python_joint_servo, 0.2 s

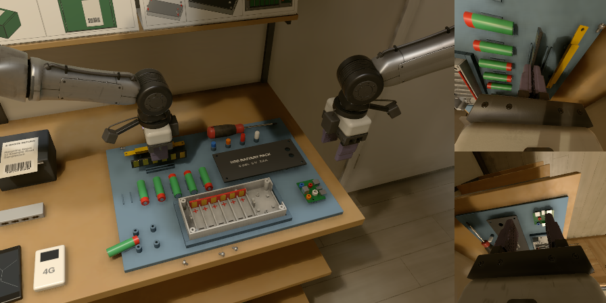R joints -31 51 -59 123 -7 -65 -16, -3 -237 123, 0 0 -100, -100 -1 0, 51. L joints 13 38 -91 108 13 -70 -3, 137 143 68, 0 -1 -100, 100 1 0, 3. Torso joints 609. Base. Camera -503 213 688, 67 -25 -69, -31 -95 4
right.servo_j([-0.546, 0.895, -1.033, 2.142, -0.118, -1.141, -0.286])
right.gripper.move(0.051)
left.servo_j([0.223, 0.659, -1.585, 1.881, 0.225, -1.223, -0.059])
left.gripper.move(0.003)
torso.move(0.609)
base.move(0.000, 0.000, 0.000)

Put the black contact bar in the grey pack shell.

right.servo_j([-0.547, 0.896, -1.033, 2.143, -0.118, -1.141, -0.285])
left.servo_j([0.200, 0.672, -1.558, 1.951, 0.214, -1.281, 0.005])
left.gripper.move(0.000)
